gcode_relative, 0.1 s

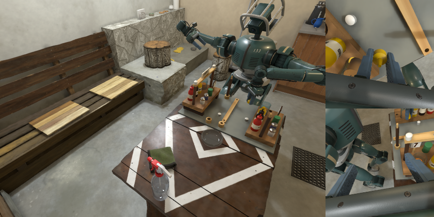R 325 -257 341, -25 79 -56, 95 30 0, 92. L 390 204 105, 0 0 -100, -61 -79 0, 25. Base. Camera 1406 485 784, -52 -58 -63, -73 68 -3

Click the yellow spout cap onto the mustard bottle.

T2 G91 G1 X5.8 Y14.6 Z17.3 A-0.3 B-0.1 C3.2 S1.5
